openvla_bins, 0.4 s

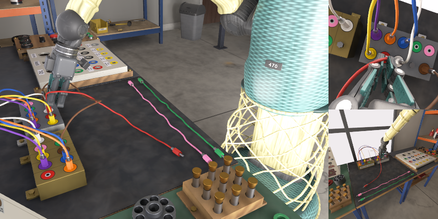R -334 -29 889, -32 90 30, -47 -43 77, 8. Base. Camera 531, 0 -86 -51

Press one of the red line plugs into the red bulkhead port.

128 131 130 128 128 128 10 128 128 128
